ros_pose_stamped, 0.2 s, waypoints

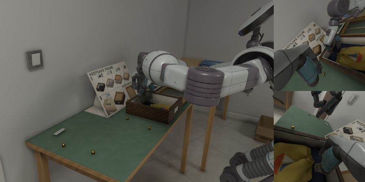R 691 235 69, -1 0 -100, 31 95 0, 20, tips 22 30 153, 23 86 155, 9 55 93. L 626 399 178, 1 0 -100, -91 42 -1, 0, tips 30 -54 100, 26 -59 153, 9 -55 93. Base. Camera -117 1373 637, 58 -74 -34, -78 -62 3
right_pose: {position: {x: 0.6910, y: 0.2345, z: 0.0695}, orientation: {x: -0.156, y: -0.988, z: 0.000, w: 0.004}}
right_gripper: {position: 0.0197}
right_thumb: {thumb_x: 0.0215, thumb_y: 0.0301, thumb_z: 0.1530}
right_index: {index_x: 0.0225, index_y: 0.0859, index_z: 0.1550}
right_middle: {middle_x: 0.0088, middle_y: 0.0546, middle_z: 0.0931}
left_pose: {position: {x: 0.6257, y: 0.3986, z: 0.1779}, orientation: {x: -0.538, y: 0.843, z: -0.004, w: 0.004}}
left_gripper: {position: 0.0000}
left_thumb: {thumb_x: 0.0301, thumb_y: -0.0538, thumb_z: 0.1001}
left_index: {index_x: 0.0259, index_y: -0.0593, index_z: 0.1534}
left_middle: {middle_x: 0.0086, middle_y: -0.0548, middle_z: 0.0928}
base: {forward: 0.0000, left: 0.0000, turn_left: 0.000}

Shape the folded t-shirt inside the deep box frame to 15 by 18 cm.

right_pose: {position: {x: 0.6910, y: 0.2344, z: 0.0640}, orientation: {x: -0.158, y: -0.987, z: -0.005, w: 0.001}}
right_gripper: {position: 0.0202}
right_thumb: {thumb_x: 0.0216, thumb_y: 0.0295, thumb_z: 0.1534}
right_index: {index_x: 0.0223, index_y: 0.0862, index_z: 0.1550}
right_middle: {middle_x: 0.0089, middle_y: 0.0547, middle_z: 0.0926}
left_pose: {position: {x: 0.6261, y: 0.3979, z: 0.1778}, orientation: {x: -0.536, y: 0.844, z: -0.005, w: 0.000}}
left_thumb: {thumb_x: 0.0293, thumb_y: -0.0550, thumb_z: 0.0996}
left_index: {index_x: 0.0252, index_y: -0.0604, index_z: 0.1535}
left_middle: {middle_x: 0.0086, middle_y: -0.0547, middle_z: 0.0927}
base: {forward: 0.0000, left: -0.0002, turn_left: 0.000}
